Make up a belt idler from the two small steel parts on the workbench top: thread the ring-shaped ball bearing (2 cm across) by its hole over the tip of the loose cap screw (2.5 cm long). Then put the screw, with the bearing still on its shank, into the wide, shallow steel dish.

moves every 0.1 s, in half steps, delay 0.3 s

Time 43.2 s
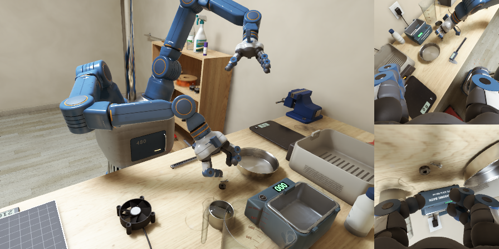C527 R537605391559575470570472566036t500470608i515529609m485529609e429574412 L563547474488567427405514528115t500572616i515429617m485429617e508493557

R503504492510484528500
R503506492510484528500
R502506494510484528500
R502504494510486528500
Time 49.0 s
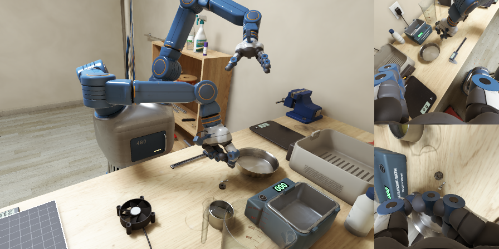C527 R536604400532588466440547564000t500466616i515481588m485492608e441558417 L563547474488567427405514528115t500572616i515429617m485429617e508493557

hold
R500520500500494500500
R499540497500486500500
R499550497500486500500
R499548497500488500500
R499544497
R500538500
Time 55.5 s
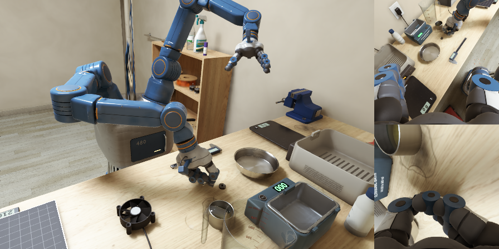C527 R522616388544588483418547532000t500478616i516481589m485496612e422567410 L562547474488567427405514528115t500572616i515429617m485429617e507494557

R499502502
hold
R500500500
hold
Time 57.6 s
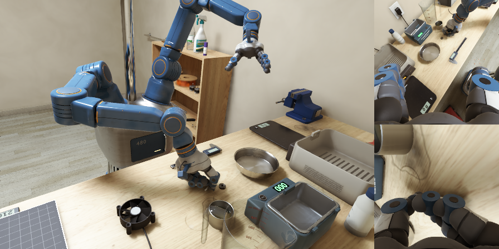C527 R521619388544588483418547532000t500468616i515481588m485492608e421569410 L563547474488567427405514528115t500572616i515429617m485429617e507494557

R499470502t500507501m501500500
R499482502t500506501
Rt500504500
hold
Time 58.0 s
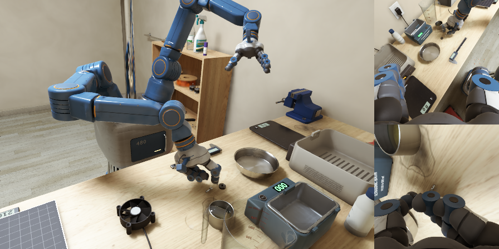C527 R520612388544588483418547532003t500461616i515481588m484492608e420565410 L563547474488567427405514528115t500572616i515429617m485429617e507494557

hold
Ri500505510m500493491
R500498500i500506511m500492490
Ri500506511m500492490
Ri500505509m500494491
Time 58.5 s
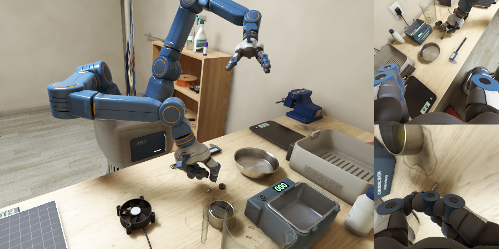C527 R520612389544588483418547532000t500465616i515481588m485492608e420565410 L563547474488567427405514528115t500572616i515429617m485429617e507494557

Ri500503507m500496492
Ri500503506m500497493
Ri500503505m500498494
Ri500504505m500499494
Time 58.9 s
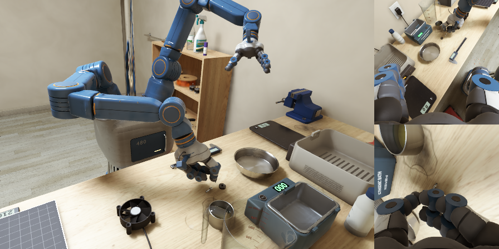C527 R520612389544588483418547532000t500465616i515487600m485483598e420565410 L563547474488567427405514528115t500572616i515429617m485429617e507494557

hold
hold
R502496504500514500500
R505494506500530500500e511492502
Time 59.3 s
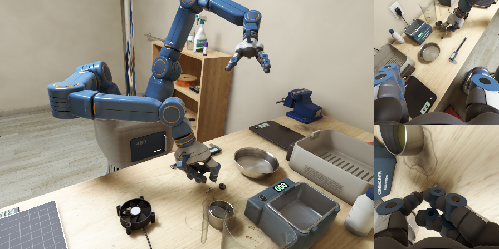C527 R520612388544588483418547532000t500465616i515490607m485481590e420565410 L563547474488567427405514528115t500572616i515429617m485429617e507494557

R508494506500536500500e519492504
R508494506500538500500
R507494505500538500500
R507492505500536500500
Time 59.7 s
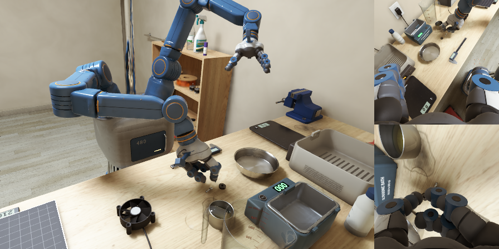C527 R521611389541588477423547543000t500465616i515492608m485481588e421564410 L563547474488567427405514528115t500572616i515429617m485429617e507493557

R507492505500536500500
R507494505499538502500
R508494506499538502500
R508494506500536500500
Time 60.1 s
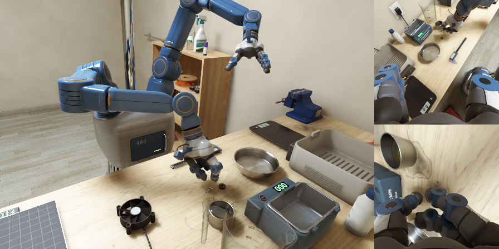C527 R523609390532588466440547565000t500465616i515492608m485481588e428560412 L563547474488567427405514528115t500572616i515429617m485429617e508493557

R507494505500536500500e535498512
R507494505500536500500e537500513
R508492506500536500500e539502514
R508492506500536500500e538500516
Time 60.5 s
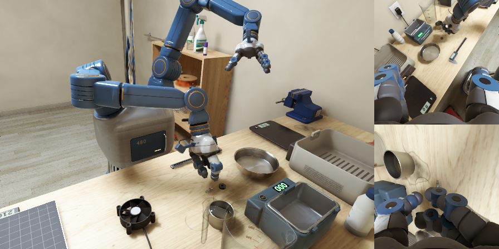C527 R524608391522588459458547578000t500465616i515492608m485481588e434558414 L563547474488567427405514528115t500572616i515429617m485429617e508493557

R507494507500536500500
R505494506499536502500
R507494505499536502500
R508494506500538500500
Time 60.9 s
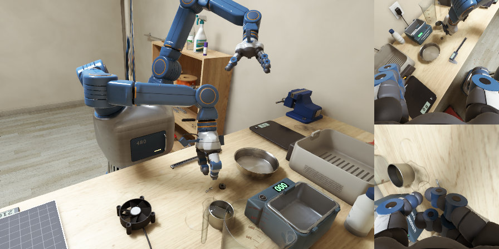C527 R526607392510588455481547586000t500465616i515492608m485481588e442558417 L563547474488567427405514528115t500572616i515429617m485429617e507493557

R508494506500538500500
R507494505500534500500
R503496502500520500500
hold
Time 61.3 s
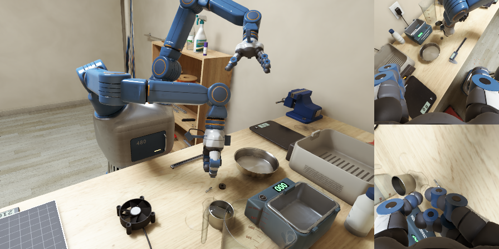C527 R528606393495588454509547588000t500465616i515492608m485481588e453558423 L563547474488567427405514528115t500572616i515429617m485429617e507493557

hold
hold
hold
hold
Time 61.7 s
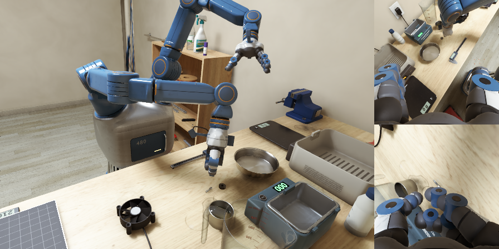C527 R528605394491588454517547587000t500465616i515492608m485481588e456558425 L563547474488567427405514528115t500572616i515429617m485429617e507493557

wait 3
R500510500500488500500
R501524498498476499500
R499530497498470499500
R501528498500470500500
R501530498500476500500
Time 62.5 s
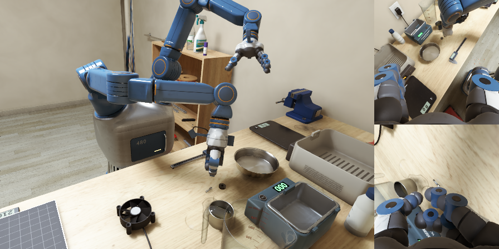C527 R529606394493588454513547587000t500465616i515492608m485481588e455558425 L563547474488567427405514528115t500572616i515429617m485429617e507493557

R500534500500482500500
R500534500500488500500
R500532500
R500524500
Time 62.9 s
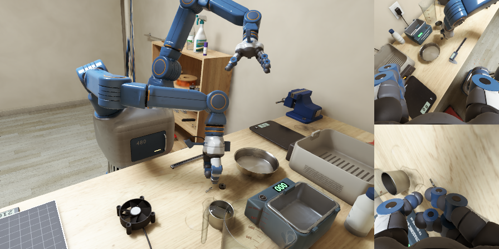C527 R529613393503588453495547588000t500465616i515492608m485481588e450561421 L563547474488567427405514528115t500572616i515429617m485429617e508493557

R500514500
R500506500
hold
hold
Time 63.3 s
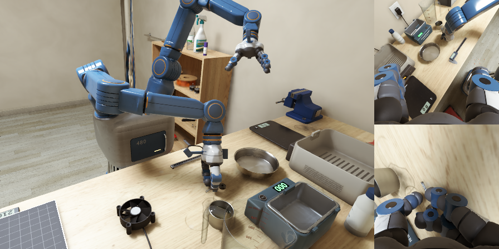C527 R529620393505588453490547588000t500465616i515492608m485481588e449564420 L563547474488567427405514528115t500572616i515429617m485429617e507493557

R499498497i499500500
R501498496
R501498496
Ri500500501
hold
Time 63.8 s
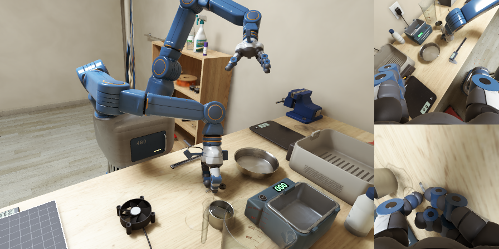C527 R529620393505588453491547588000t500465616i515491608m485481588e449564420 L563547474488567427405514528115t500572616i515429617m485429617e507493557

hold
Rt500502501
Ri500501500
Rt500502501i500501501
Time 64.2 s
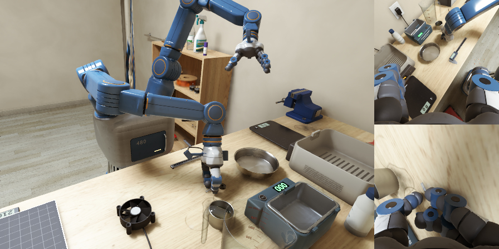C527 R529620392505588453491547588000t500465616i515492609m485481588e449564420 L563547474488567427405514528115t500572616i515429617m485429617e507493557

Rt500502501
Rt500502501i501500500
R498500499t500502501i501502501
Rt500503500
Rt500504500
hold
Rt500504499i500501500
Rt500504499i499500500
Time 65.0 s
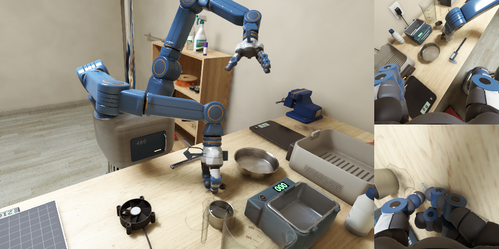C527 R529620392505588453491547588000t500469618i515492609m485481588e449564420 L563547474488567427405514528115t500572616i515429617m485429617e507493557

Rt500504499
hold
Rt500503500i499498499
Rt500503500
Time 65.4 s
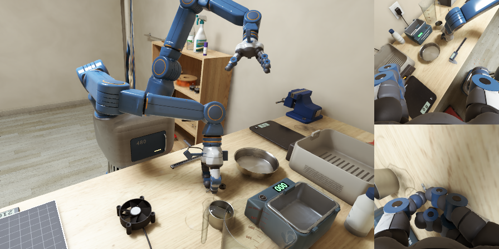C527 R529620392505588453491547588000t500472617i515492609m485481588e449564420 L563547474488567427405514528115t500572616i515429617m485429617e507493557

R502500501
R502498501t500504499i498498498
R500496500t500505499i498499499
R500494500
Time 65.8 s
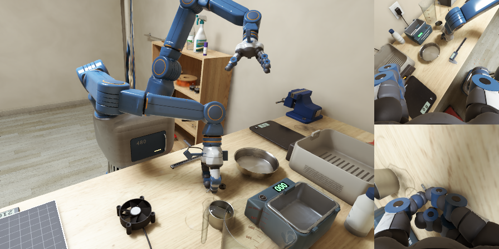C527 R529620392505588453491547588000t500474617i515492609m485481588e449564420 L563547474488567427405514528115t500572616i515429617m485429617e507493557

R499492502
R499488502
R500484500
R500482500e500498500
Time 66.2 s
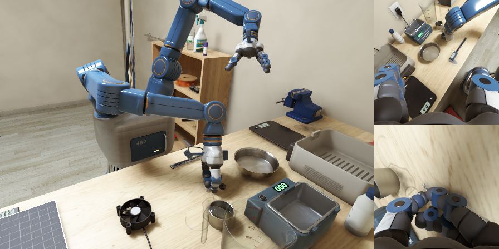C527 R529620392505588453491547588000t500475617i515494610m485481588e449564420 L563547474488567427405514528115t500572616i515429617m485429617e507493557

R500480500
R497480501
R500482500
R500486500
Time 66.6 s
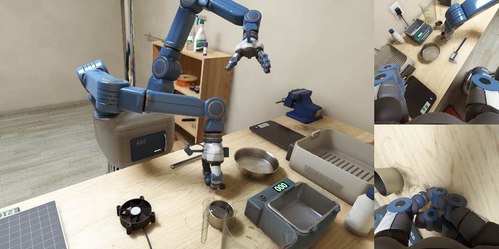C527 R529617392505588453491547588000t500476617i515494611m485481589e449563420 L563547474488567427405514528115t500572616i515429617m485429617e507494557

hold
hold
hold
R504494501506506487500
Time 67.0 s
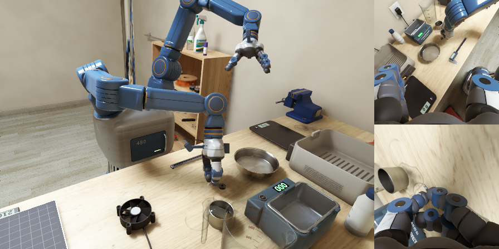C527 R529613392505588453491547588000t500476617i515494611m485481589e449561420 L563547474488567427405514528115t500572616i515429617m485429617e507494557

R511488502514514476500
R512486503517516471500
R512486503517516471500
R512486501515516471500
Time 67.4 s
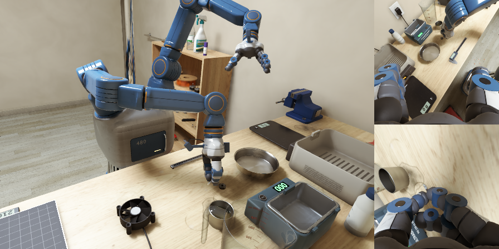C527 R530612392507589455494546589000t500476617i515494611m485481589e448561420 L563547474488567427405514528115t500572616i515429617m485429617e507494557

R510488500515514471500
R509490501517514471500
R511490502517516471500e470522487
R509490501516516470500e473526486
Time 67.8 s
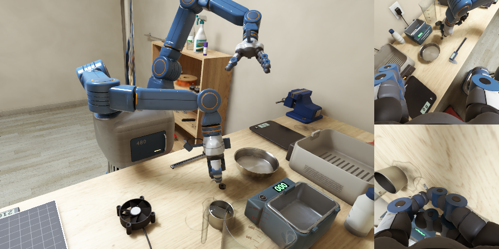C527 R532609392522591464514534593000t500476617i515494611m485481589e443563417 L563547474488567427405514528115t500572616i515429617m485429617e507494557

R507490500516514470500
R507492500516514472500
R507492500516516472500
R506494502516516470500
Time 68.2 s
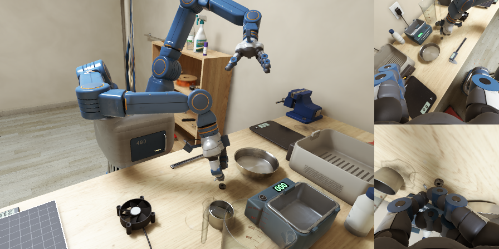C527 R535607393540587472532515594000t500476617i515494611m485481589e435568413 L563547474488567427405514528115t500572616i515429617m485429617e508493557

R504496501516514470500
R504496501516514470500
R504498501515516471500
R504500501516516472500
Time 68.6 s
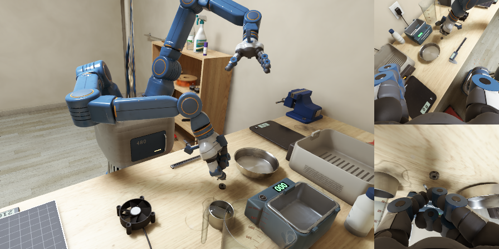C527 R536606393554581477543498590000t500476617i515494611m485481589e430572412 L563547474488567427405514528115t500572616i515429617m485429617e508493557

R503500499517514471500e476548500
R501504498516514470500
R501506498515514471500
R502514501512512479500
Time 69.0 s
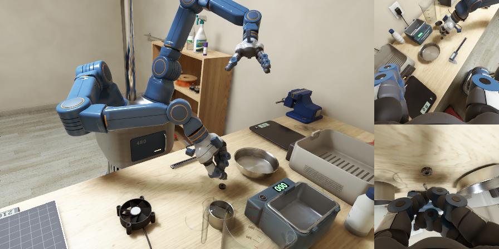C527 R537605392568570479550477583000t500476617i515494611m485481589e424579411 L563547474488567427405514528115t500572616i515429617m485429617e508493557

R502520501506508487500
hold
R499504502501500498500
hold
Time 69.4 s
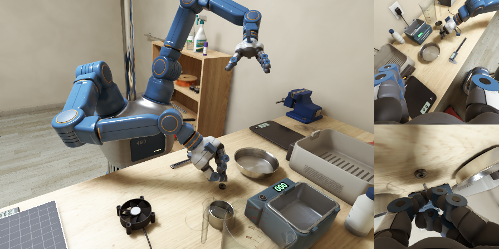C527 R537607392578558478552458574000t500476617i515494611m485481589e419590412 L563547474488567427405514528115t500572616i515429617m485429617e508493557

hold
hold
hold
hold
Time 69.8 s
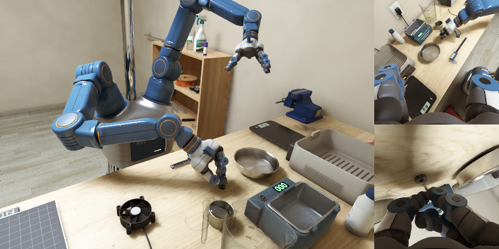C527 R537609392580556478552456573000t500476617i515494611m485481589e418592412 L563547474488567427405514528115t500572616i515429617m485429617e508493557

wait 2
R500504500
R498506499
R498508499
R500506500
R501504498
R503504499
hold
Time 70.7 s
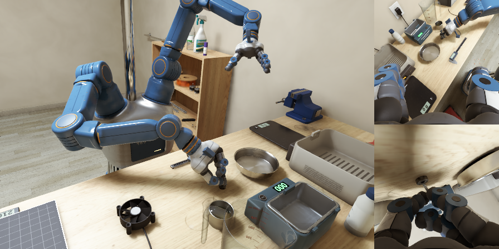C527 R537611392580556478552456573000t500476617i515494611m485481589e418593412 L563547474488567427405514528115t500572616i515429617m485429617e508493557

R500502500
R498502499
R498504499
hold
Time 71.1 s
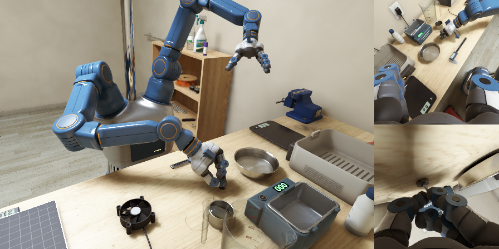C527 R538611392580556478552456573000t500476617i515494611m485481589e419593412 L563547474488567427405514528115t500572616i515429617m485429617e508493557

hold
hold
R499500502
R499502502
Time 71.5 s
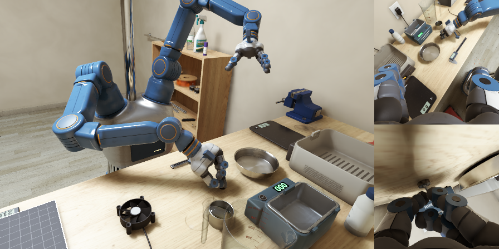C527 R538612392580556478552456573000t500476617i515494611m485481589e418593413 L563547474488567427405514528115t500572616i515429617m485429617e508493557

R499504502
hold
R499502502
R497502501
hold
R500500500
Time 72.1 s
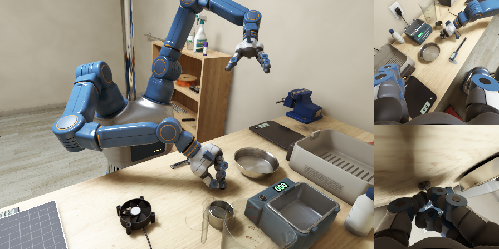C527 R537613392580556478552456573000t500476617i515494611m485481589e418594413 L563547474488567427405514528115t500572616i515429617m485429617e508493557

Rt500504498i501499499
Rt500505498i502499499
Rt500506498
Rt500506497i502498498
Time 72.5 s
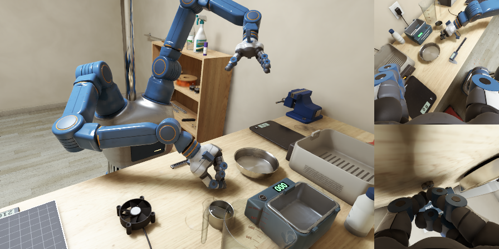C527 R537613392580556478552456573000t500476617i514494610m485481589e418594413 L563547474488567427405514528115t500572616i515429617m485429617e508493557

Ri500497498
Rt500501499i499498498
Rt500499500
Ri499500500
